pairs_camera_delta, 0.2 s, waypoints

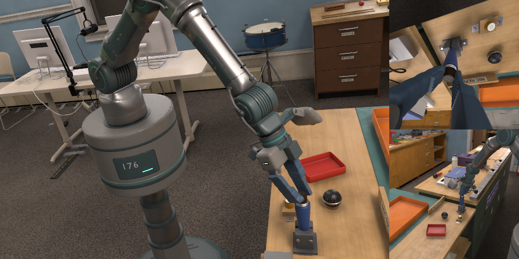R 262 150 865, 50 84 21, 67 -53 53, 22. Camera 751, -19 -86 -47

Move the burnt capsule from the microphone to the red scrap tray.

position x=-3 y=-19 z=-8 rotation rx=+0.0 ry=+0.0 rz=+0.1 grip=-22
